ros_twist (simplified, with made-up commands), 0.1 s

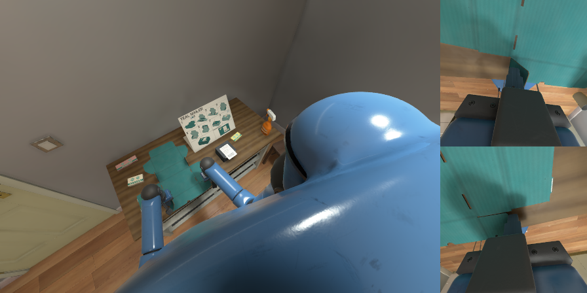R 395 -177 13, 0 -2 -100, -2 -100 2, 0. L 402 95 45, 0 -4 -100, -3 -100 4, 0. Base. Camera 89 -40 907, 45 -31 -84, -57 -82 0

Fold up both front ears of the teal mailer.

right_twist: {linear: {x: 0.000, y: 0.000, z: 0.000}, angular: {x: 0.00, y: 0.00, z: 0.00}}
right_gripper: {position: 0.000}
left_twist: {linear: {x: -0.001, y: -0.028, z: -0.083}, angular: {x: -0.19, y: 0.01, z: 0.00}}
left_gripper: {position: 0.000}
cmd_vel: {linear: {x: 0.000, y: 0.000}, angular: {z: 0.00}}
